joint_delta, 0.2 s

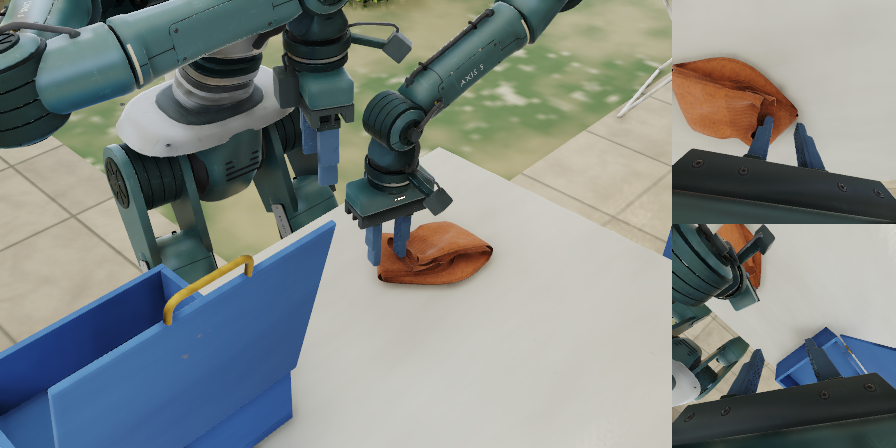R joints 92 37 -79 118 -83 99 13, 374 -111 261, 1 1 -100, 93 -38 0, 57. L joints 86 16 -115 107 79 -67 82, 349 24 41, -1 1 -100, -20 -98 0, 30. Torso joints 428. Base. Camera 996 -594 768, -62 50 -61, 63 78 0

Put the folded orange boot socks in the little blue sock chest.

L500469516488511486515500 B500500500
